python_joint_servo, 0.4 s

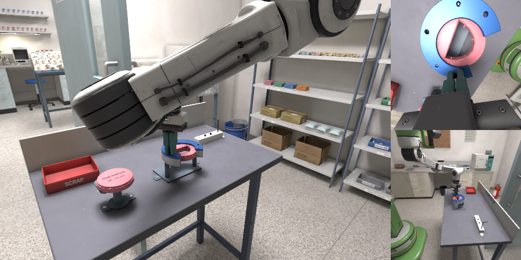R joints -77 65 100 117 -63 -93 15, 668 74 121, 0 0 -100, -84 -55 0, 7. Torso joints 569. Base. Camera 123 438 441, 71 -61 -36, -64 -76 2
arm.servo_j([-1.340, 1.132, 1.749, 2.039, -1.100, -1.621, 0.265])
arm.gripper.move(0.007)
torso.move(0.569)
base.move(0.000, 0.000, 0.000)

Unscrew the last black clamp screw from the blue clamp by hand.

arm.servo_j([-1.377, 1.006, 1.673, 2.048, -1.016, -1.741, -0.536])
arm.gripper.move(0.000)
